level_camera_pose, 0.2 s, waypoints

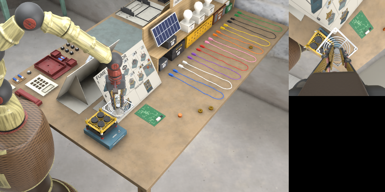R -136 1316 1278, 2 100 0, 99 -2 10, 22. Base. Camera 2323, 0 70 71, 100 0 0
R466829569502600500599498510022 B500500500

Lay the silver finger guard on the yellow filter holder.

R445825571500600500599500512011 B500501500
